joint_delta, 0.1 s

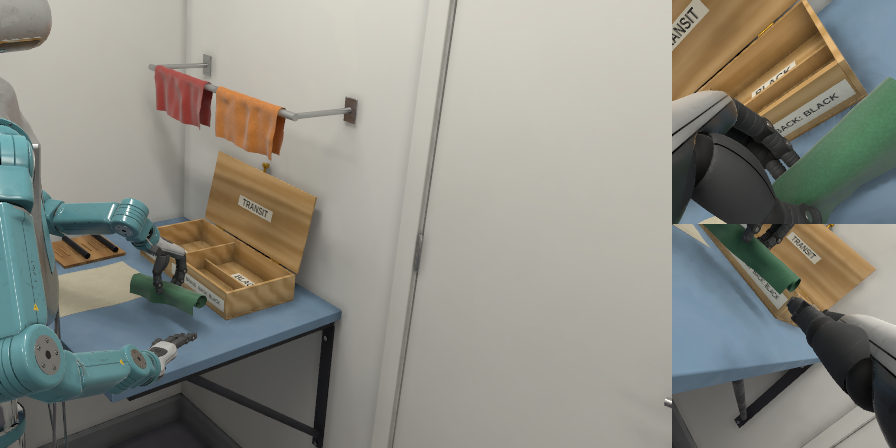R joints -4 46 -45 101 -18 -3 46, 331 -158 819, 31 28 -91, 67 62 42, 30, tips 56 104 75, 26 143 97, 4 154 102. L joints 19 16 -48 105 -13 -93 71, 423 127 890, 0 0 -100, -90 -43 0, 35, tips 15 -16 125, 22 -65 126, 5 -65 126. Torso joints 425. Base. Camera -52 -1382 1675, 49 80 -36, 87 -49 9

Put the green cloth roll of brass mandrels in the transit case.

R499499501498499501499499t500500500i500500500m500499501 L525521518504542513463485t502478496i499514496m500508497 B500500500
